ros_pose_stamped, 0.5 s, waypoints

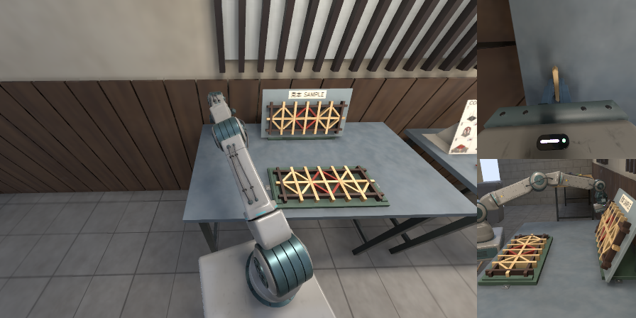R 815 11 20, 21 -3 -98, -97 12 -21, 9. Base. Camera 0 127 622, 66 -19 -73, -28 -96 0
pose: {position: {x: 0.8149, y: 0.0113, z: 0.0198}, orientation: {x: -0.658, y: 0.745, z: -0.081, w: 0.071}}
gripper: {position: 0.0089}
base: {forward: 0.0000, left: 0.0000, turn_left: 0.000}

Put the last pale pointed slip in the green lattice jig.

pose: {position: {x: 0.8149, y: 0.0098, z: 0.0420}, orientation: {x: -0.658, y: 0.746, z: -0.079, w: 0.070}}
gripper: {position: 0.0000}
